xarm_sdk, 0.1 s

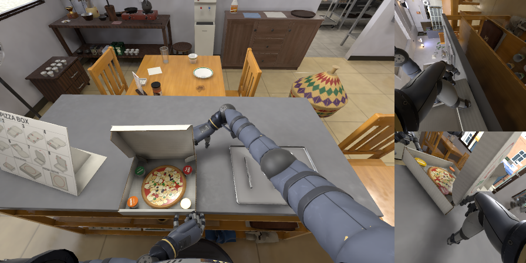R 544 24 50, -11 24 -97, -44 86 26, 66, tips 15 -12 123, 18 93 126, 6 44 74, -10 40 66, -21 39 59. L 259 35 32, 77 8 -63, -10 99 0, 52, tips 13 -1 124, 15 -92 125, 6 -43 74, -10 -40 66, -21 -39 59. Base. Camera 127 3 678, 64 2 -77, 4 -100 0
right.set_servo_cartesian([543.8, 23.9, 50.1, 165.0, 0.6, -153.0])
right.set_gripper_position(581)
right.move_thumb(14.8, -12.1, 122.7)
right.move_index(18.1, 93.5, 126.0)
right.move_middle(6.4, 43.7, 74.1)
right.move_ring(-10.1, 40.3, 66.1)
right.move_little(-21.0, 39.1, 59.3)
left.set_servo_cartesian([258.7, 35.3, 32.3, -179.9, 51.1, -174.1])
left.set_gripper_position(459)
left.move_thumb(13.3, -0.9, 124.3)
left.move_index(15.1, -92.1, 125.5)
left.move_middle(6.3, -43.4, 74.1)
left.move_ring(-10.0, -40.0, 66.2)
left.move_little(-21.4, -38.7, 59.2)
base.move(0.0, 0.0, 0.0)

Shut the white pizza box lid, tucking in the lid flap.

right.set_servo_cartesian([539.8, 24.8, 49.0, 164.8, 0.4, -152.3])
right.set_gripper_position(615)
right.move_thumb(14.8, -12.0, 122.7)
right.move_index(21.1, 100.5, 125.0)
right.move_middle(6.4, 43.7, 74.2)
right.move_ring(-10.1, 40.3, 66.2)
right.move_little(-20.8, 38.6, 59.5)
left.set_servo_cartesian([263.5, 34.5, 34.4, -180.1, 51.7, -175.4])
left.set_gripper_position(322)
left.move_thumb(5.3, -8.9, 124.3)
left.move_ring(-10.1, -40.1, 66.3)
left.move_little(-20.6, -38.6, 58.9)
